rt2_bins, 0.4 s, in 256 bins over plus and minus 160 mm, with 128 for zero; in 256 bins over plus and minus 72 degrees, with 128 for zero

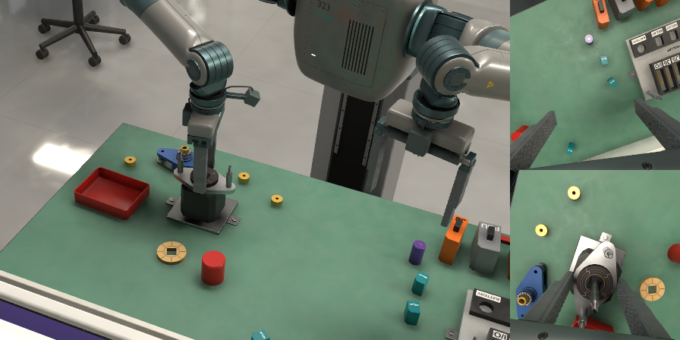R 579 -52 102, 0 0 -100, 91 41 0, 72. L 582 371 265, 0 0 -100, 0 100 0, 128. Camera 1545 633 1051, -68 -40 -62, -56 83 8

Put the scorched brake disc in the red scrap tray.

0 128 128 128 128 128 128 152 128 128 128 128 128 128 0
